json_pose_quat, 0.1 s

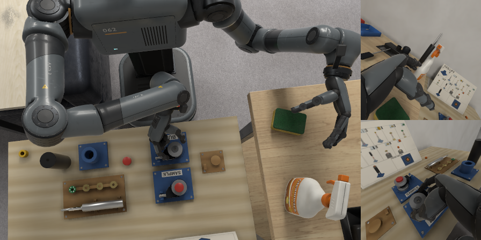R 432 60 58, 52 43 -74, 55 -83 -9, 39, tips 18 8 124, 27 84 125, 6 43 70, -13 42 61. L 445 426 286, 53 -79 -33, -83 -55 0, 96, tips 17 13 122, 29 -106 124, 6 -107 125, -18 -107 121. Camera 539 76 1013, -20 2 -98, 12 99 0
{"right": {"position": [0.432, 0.060, 0.058], "rotation": [0.143, -0.897, -0.254, -0.333], "gripper": 0.039, "thumb": [0.018, 0.008, 0.124], "index": [0.027, 0.084, 0.125], "middle": [0.006, 0.043, 0.070], "ring": [-0.013, 0.042, 0.061]}, "left": {"position": [0.445, 0.426, 0.286], "rotation": [0.272, 0.718, -0.385, 0.512], "gripper": 0.096, "thumb": [0.017, 0.013, 0.122], "index": [0.029, -0.106, 0.124], "middle": [0.006, -0.107, 0.125], "ring": [-0.018, -0.107, 0.121]}}

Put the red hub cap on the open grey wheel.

{"right": {"position": [0.432, 0.061, 0.059], "gripper": 0.036, "thumb": [0.017, 0.012, 0.124], "index": [0.027, 0.081, 0.125], "middle": [0.006, 0.044, 0.075], "ring": [-0.013, 0.040, 0.067]}, "left": {"position": [0.444, 0.426, 0.286]}}
